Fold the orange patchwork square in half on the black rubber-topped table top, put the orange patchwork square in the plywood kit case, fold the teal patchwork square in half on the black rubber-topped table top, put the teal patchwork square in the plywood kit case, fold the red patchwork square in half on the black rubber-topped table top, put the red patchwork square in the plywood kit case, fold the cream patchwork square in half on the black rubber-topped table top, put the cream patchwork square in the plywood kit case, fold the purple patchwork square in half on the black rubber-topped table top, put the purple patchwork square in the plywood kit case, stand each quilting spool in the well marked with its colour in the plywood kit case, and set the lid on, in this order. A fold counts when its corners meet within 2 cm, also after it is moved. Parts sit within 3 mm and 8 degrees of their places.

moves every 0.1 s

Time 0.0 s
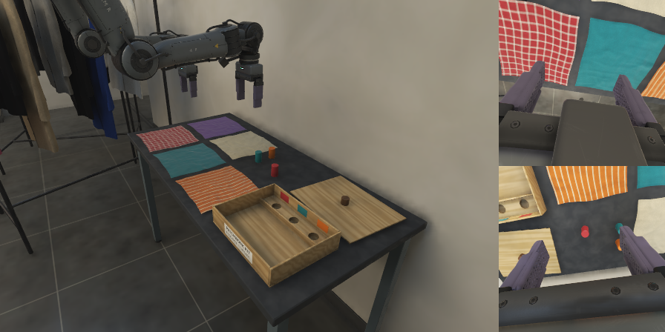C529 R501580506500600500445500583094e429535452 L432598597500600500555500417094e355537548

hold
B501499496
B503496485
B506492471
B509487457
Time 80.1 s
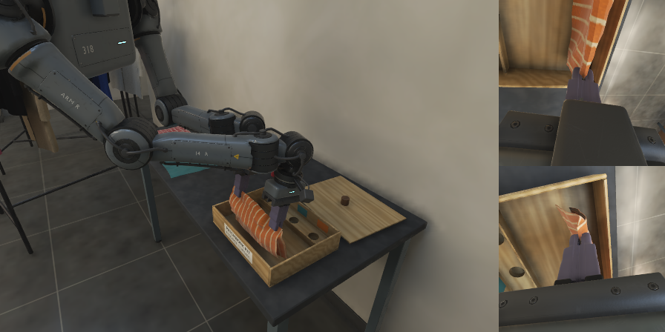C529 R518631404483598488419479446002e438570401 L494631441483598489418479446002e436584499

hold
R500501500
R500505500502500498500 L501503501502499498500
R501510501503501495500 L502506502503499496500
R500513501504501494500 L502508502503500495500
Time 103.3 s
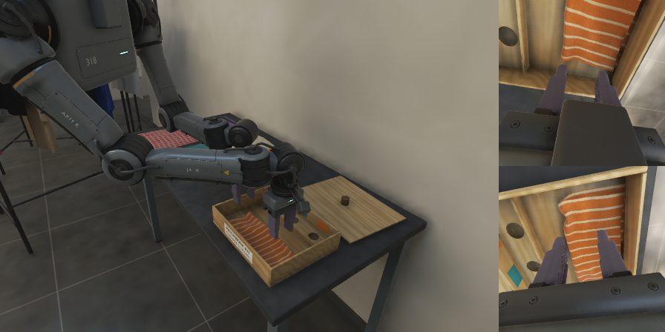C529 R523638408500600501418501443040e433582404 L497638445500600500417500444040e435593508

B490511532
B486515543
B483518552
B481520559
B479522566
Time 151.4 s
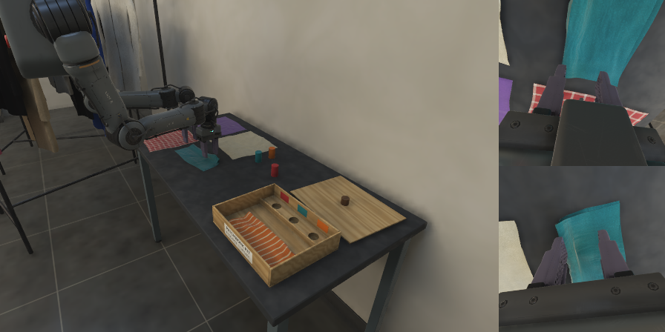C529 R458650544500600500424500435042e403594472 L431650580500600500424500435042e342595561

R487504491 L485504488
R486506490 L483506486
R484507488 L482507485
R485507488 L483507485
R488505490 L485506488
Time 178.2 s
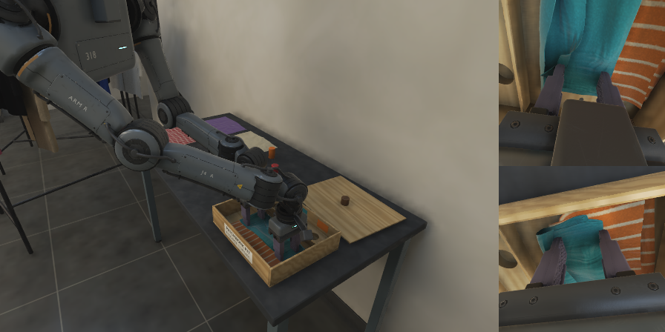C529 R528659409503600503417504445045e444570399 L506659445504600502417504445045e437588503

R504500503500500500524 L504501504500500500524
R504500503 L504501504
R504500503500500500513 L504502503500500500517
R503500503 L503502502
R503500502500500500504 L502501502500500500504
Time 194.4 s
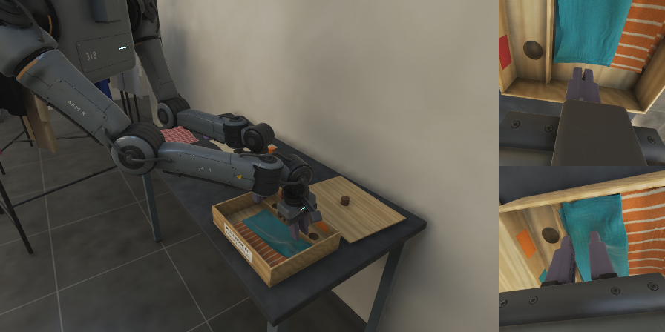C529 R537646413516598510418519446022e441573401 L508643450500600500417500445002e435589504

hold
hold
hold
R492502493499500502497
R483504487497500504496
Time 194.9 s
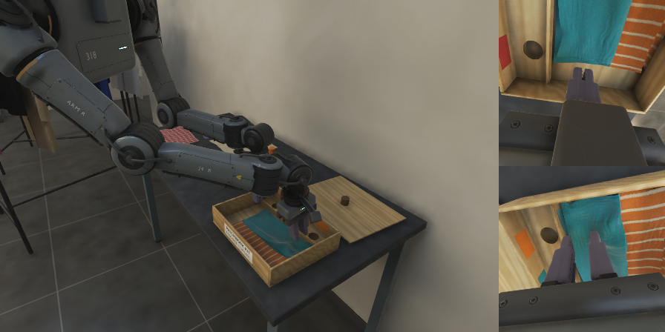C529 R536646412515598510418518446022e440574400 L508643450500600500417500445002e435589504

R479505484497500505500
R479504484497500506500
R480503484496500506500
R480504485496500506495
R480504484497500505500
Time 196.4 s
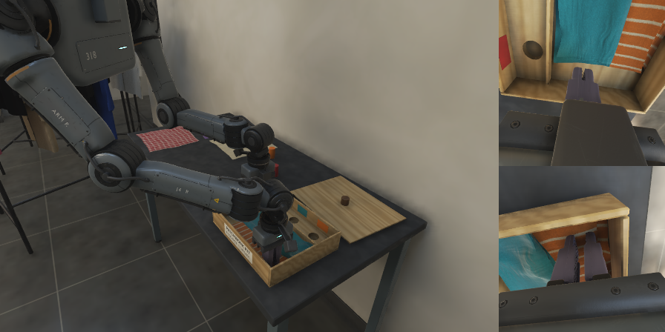C529 R517658398500600500416500445013e430581395 L508643450500600500417500445002e435588504

R500505500
hold
R498501499
R496501498
R495501497
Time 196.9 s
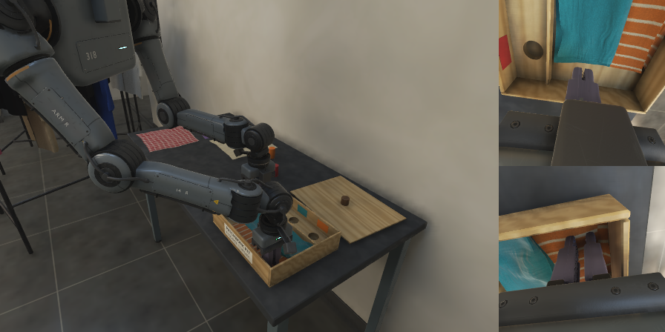C529 R516659397500600500417500445013e430581395 L508643450500600500417500445002e435588504

R495501497
R495501498
R496501498
R497500498
R498497499
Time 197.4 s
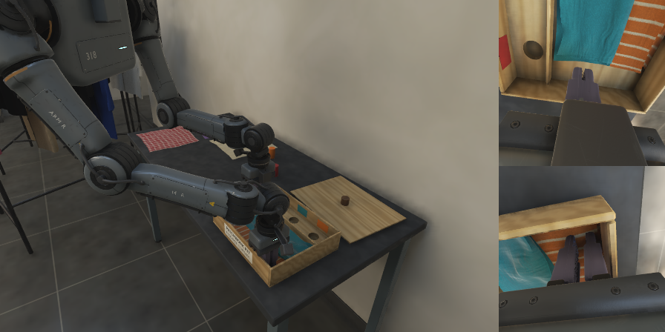C529 R514659396500600500417500445013e428582394 L508643450500600500417500445002e435588504

R500493500
R501490501
R502489501500500500506 L500500500500500500508
R503488505 L496499499
R506487509500500500516 L493499497500500500521
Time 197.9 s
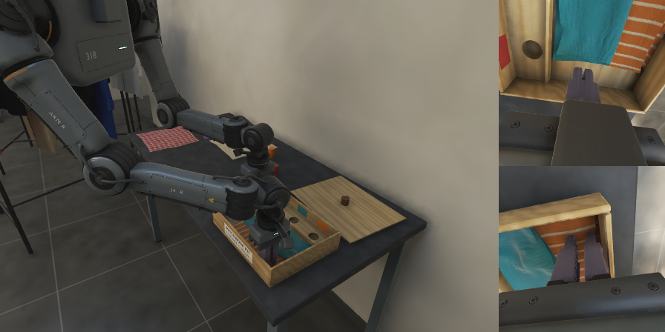C529 R515654397500600500416500445018e427583395 L507643450500600500417500445002e435589504

R508485513 L490498495
R509482514500500500509 L489498494500500500524
R510480515 L488498494
R510481515500500501506 L488498495500500500508
R508484513 L489498495
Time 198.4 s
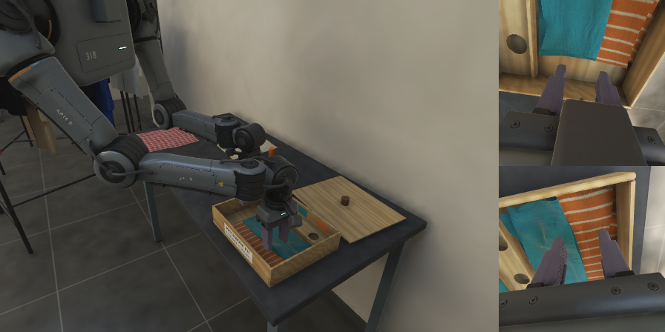C529 R519644405500600500416500445044e431580400 L501641447500600500417500445044e432590505

R507487511 L492498496
R504493506 L496499497
L499500499
hold
hold
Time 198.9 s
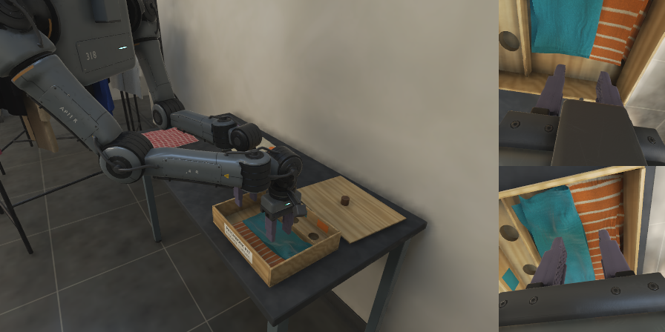C529 R521641408500600500416500445044e433579401 L499641446500600500417500445044e431590505

R506503500501500497494
R513506501503500495484
R518508501504500494500
R521509502504500493474
R523510502505500492500
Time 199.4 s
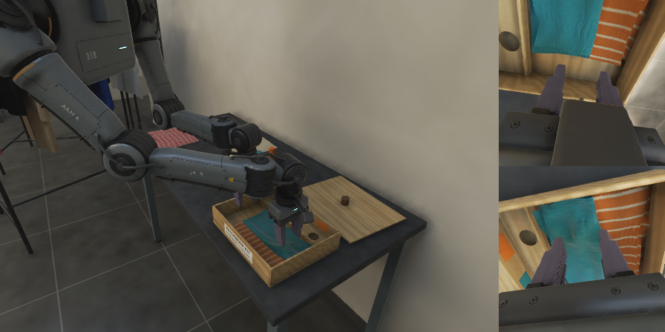C529 R530645409510599506417512445044e436577400 L499641446500600500417500445044e431590505

R524511502505500492465
R523511502505500492500
R522509502505500492479
R518508502504500493500
R515507502503500495500
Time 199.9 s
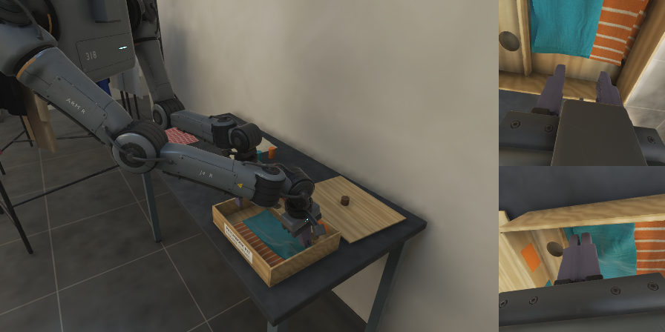C529 R541650410523596515420527447003e443571398 L499641446500600500417500445044e431590505

R510510502502500497500
R505512502
R502514501
R501513501
R501509501e509490505
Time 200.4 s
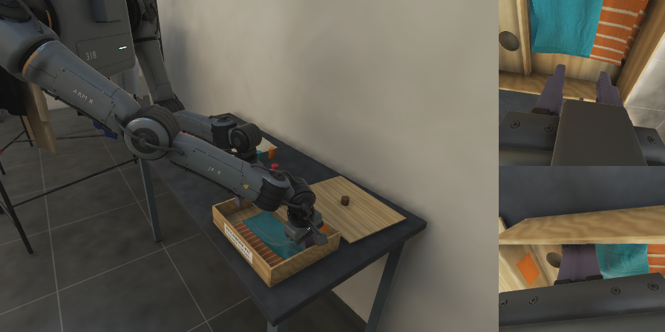C529 R544657410525596516420529447003e450563399 L499641446500600500417500445044e431590505

R501506501e506493505
R500505500e508490503
R501504500e510486503
R501502502500500500497
R499502503
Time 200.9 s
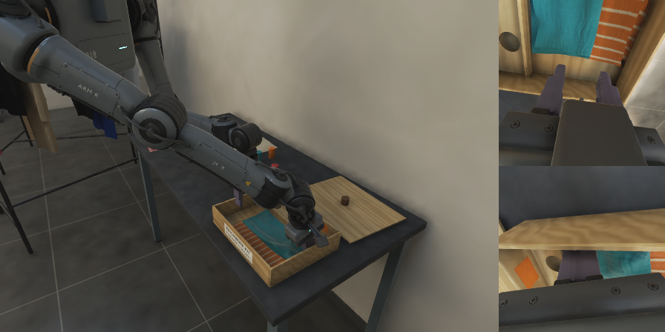C529 R545659411525596516420530447003e455557401 L499641446500600500417500445044e431590505

R498502503
R499502502500500501509e499501504
R499498501e491512501
R498493502500500500500e482523498
R496491501e482521496
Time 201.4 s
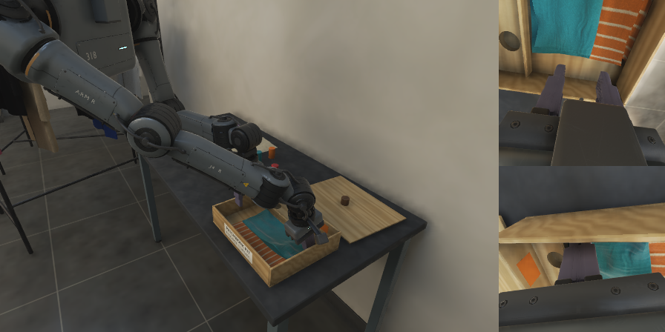C529 R544657412524596516420529447002e451563401 L499641446500600500417500445044e431590505

R497492501e488514496
R499495501e494507498 L500500500
R499498501
hold
hold
hold
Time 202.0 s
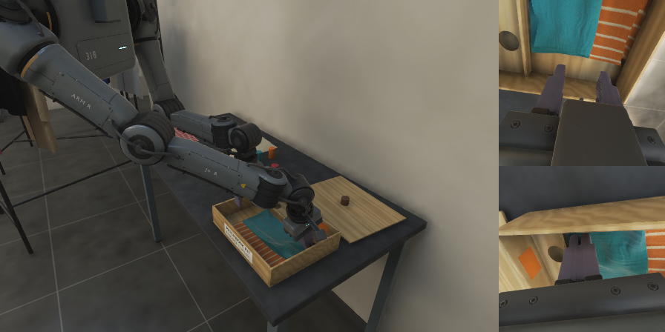C529 R543655412524596516420529447002e447567400 L499641446500600500417500445044e431590505

hold
R499499502500500500508
R497498504500500500518
R496498504
R496497502500500500524
R496494500499500501500
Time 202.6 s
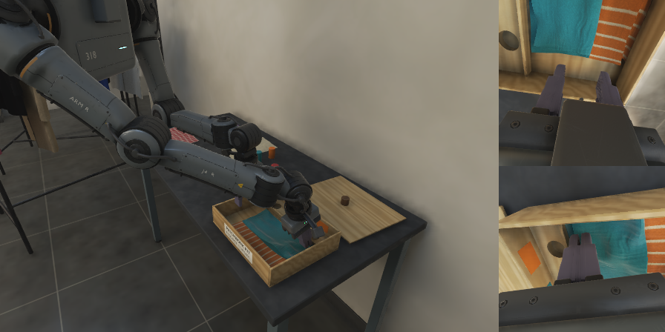C529 R542654413525596516420529447010e444570401 L499641446500600500417500445044e431590505

R494493500499500502519
R492492499498500503500
R488493497497500504504
R485491495497500506500
R481490494496500507505
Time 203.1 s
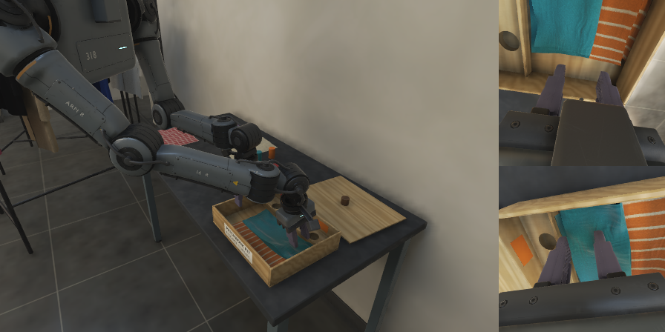C529 R536649412518598512418521446033e440574401 L499641446500600500417500445044e431590505

R480488494495500507500
R479489495495500507504
R480489495496500507500
R481489494496500507500
R484491495496500507500
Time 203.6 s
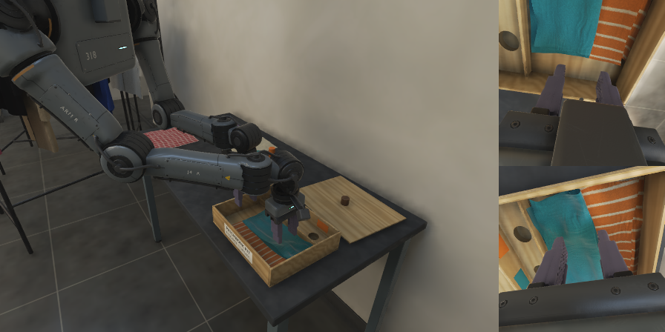C529 R525643409505600503417506445042e434579401 L499641446500600500417500445044e431590505

R487492496497500505500
R493495498498499503500
R497499500499500502503
hold
hold
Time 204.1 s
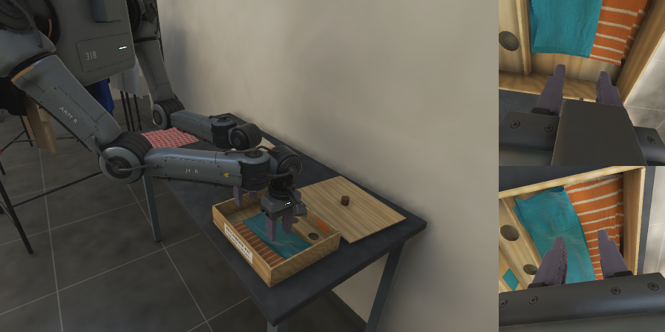C529 R522641408500600500416500445045e433579402 L499641446500600500417500445044e431590505

hold
hold
hold
B499502502
B496507507
B492513514
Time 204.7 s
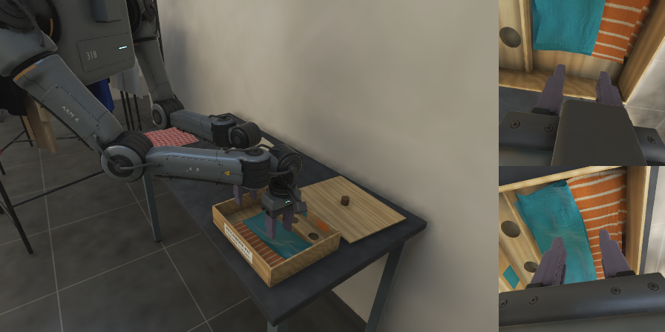C529 R522641411500600499417499444045e433579404 L499641449500600500417500444044e430590507

B485519521
B478524529
B473528535
B469534541
B466540546
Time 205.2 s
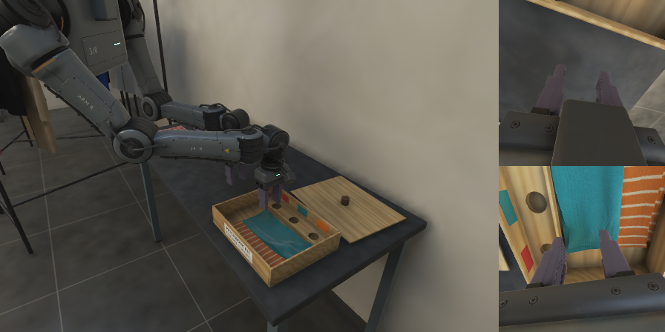C529 R517641447500600499425499434045e431579425 L489641481500600500425500434044e415590528

B464545551
R499501502 B464550555
B463554557
B463556559
B462557561
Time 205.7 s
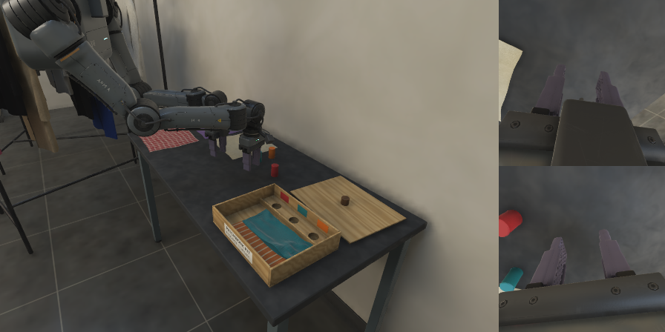C529 R504641502500600500439499420045e422579466 L470641530500600500440500420044e385590563

B461557562
B462557560
B463556559
B464553556
B467550553
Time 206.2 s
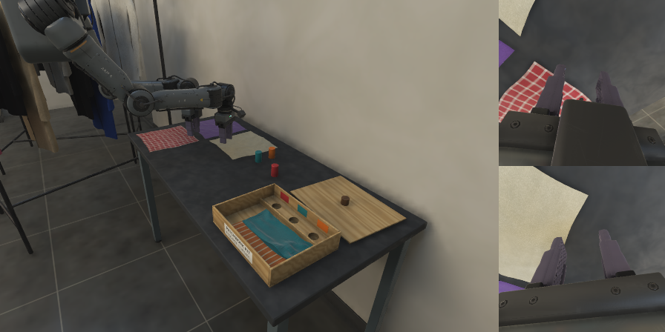C529 R472641567500600499461499408045e404579509 L432641586500600500461500408044e346590595

B470546549
B473542544
B476537539
B480531533
B484525526
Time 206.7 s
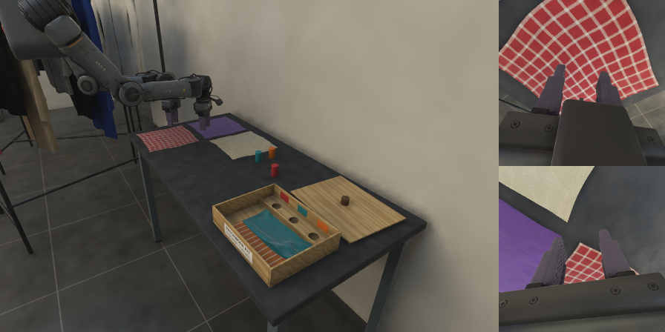C529 R445641602500600499476499403045e386579536 L403641615500600500476500403044e315590611

B489518519
B494511512
hold
hold
hold
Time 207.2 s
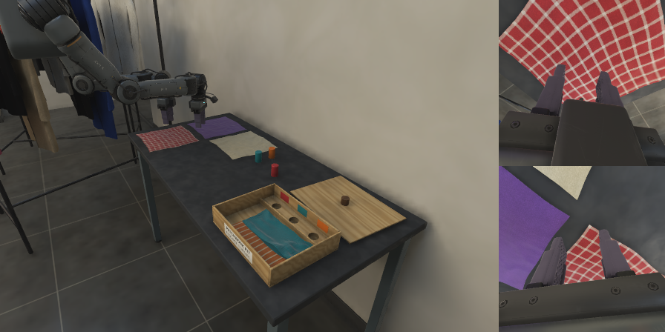C529 R440641608500600499479499402045e381579542 L398641619500600500479500402044e307590614

hold
hold
hold
hold
R496501498500503500500 L497501502500503500500
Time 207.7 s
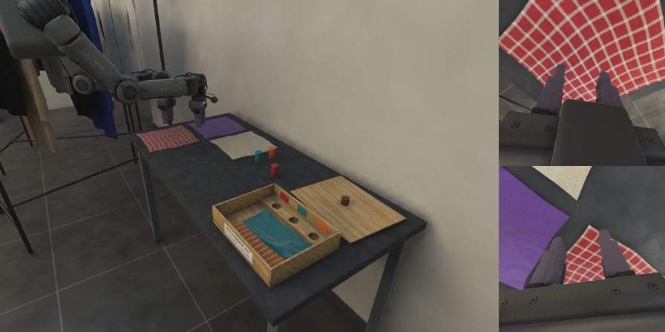C529 R440641608500600500478500402045e381579542 L397641619500600500478500402044e307590614

R492502496500506500500 L494502505500506500500
R488503495500509500500 L491503507500509500500
R487503494500510500500 L491503507500510500500
R485503493500511500500 L491503508500511500500
R484504493500512500500 L491504509500512500500
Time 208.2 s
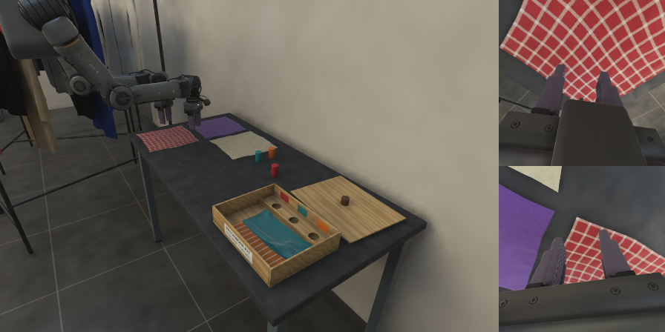C529 R433642605500600500460500408045e375584538 L393643623500600500460500408044e303591615

R482505492500513500500 L490504509500513500500
R481504492500513500500 L490504509500513500500
R480504492500513500500 L490504510500513500500
R480504493500513500500 L491504510500514500500
R480505493500514500500 L491504509500514500500
